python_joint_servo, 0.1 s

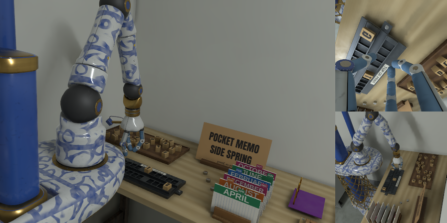R joints -18 30 -8 133 8 16 0, 395 56 77, 4 -3 -100, 100 6 4, 26, tips 0 -43 146, 8 5 146, -8 5 146. Torso joints 589. Base. Camera -536 -602 611, 84 46 -30, 51 -86 10
arm.servo_j([-0.315, 0.516, -0.140, 2.319, 0.132, 0.277, 0.003])
arm.gripper.move(0.026)
arm.move_thumb(0.000, -0.043, 0.146)
arm.move_index(0.008, 0.005, 0.146)
arm.move_middle(-0.008, 0.005, 0.146)
torso.move(0.589)
base.move(0.000, 0.000, 0.000)

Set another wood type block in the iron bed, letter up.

arm.servo_j([-0.215, 0.592, -0.114, 2.128, 0.092, 0.395, -0.098])
arm.move_index(0.008, 0.005, 0.147)
arm.move_middle(-0.009, 0.005, 0.146)
